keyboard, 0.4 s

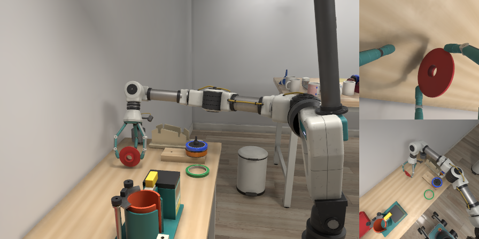R -219 549 1222, -4 93 -37, -10 -37 -92, 102, tips 0 -56 200, 50 29 199, -50 28 199. Base. Camera 596, 0 30 95, 100 2 0

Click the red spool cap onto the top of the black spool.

> a1 f10 w1 x15 index -1 0 -1 middle 1 -1 -1
